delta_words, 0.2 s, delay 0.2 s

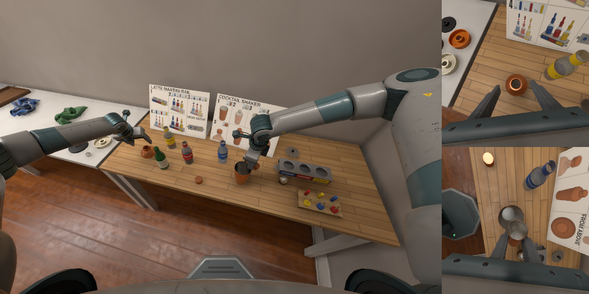R 144 591 414, 5 99 16, 45 -17 88, 31. L -452 652 599, -7 90 42, 99 0 17, 84. Base. Head 0 49. Camera 1567, 0 76 66, 100 0 0

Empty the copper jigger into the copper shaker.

R left 106 up 11 away 23 tipaway 4 ccw 2 tipleft 17 close 15 L left 1 down 1 B500500500
